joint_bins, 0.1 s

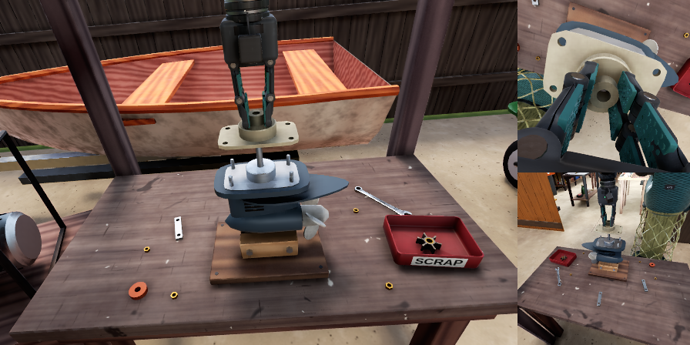R joints 136 36 35 110 -60 -59 35, 699 -218 357, 0 0 -100, 23 -97 0, 24. Torso joints 703. Base. Camera 236 -330 553, 80 20 -56, 20 -98 -7

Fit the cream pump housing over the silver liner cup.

128 128 128 128 128 129 128 0 128 128 128 128
